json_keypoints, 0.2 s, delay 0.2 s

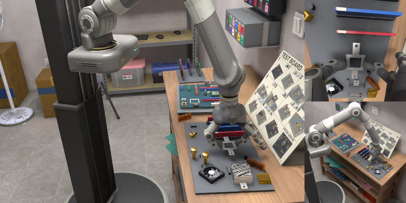R 604 -136 39, 3 1 -100, 94 34 4, 41, tips 0 -33 158, 30 113 165, 0 31 160, -30 113 166. Base. Camera 713 -1104 717, -33 83 -46, 94 34 -7
{"arm": {"points": [599.7, -136.9, 158.6, 575.1, -146.0, 37.6, 632.6, -125.1, 39.8], "thumb": [0.0, -33.3, 157.9], "index": [30.3, 113.1, 165.3], "middle": [0.0, 31.2, 160.3], "ring": [-30.3, 113.1, 166.0]}, "base": [0.0, 0.0, 0.000]}

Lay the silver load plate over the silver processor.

{"arm": {"points": [596.5, -129.0, 170.6, 578.3, -135.0, 49.9, 622.6, -120.5, 51.5], "thumb": [0.0, -30.9, 157.2], "index": [30.3, 112.7, 165.6], "middle": [0.0, 27.7, 159.2], "ring": [-30.3, 113.0, 165.8]}}
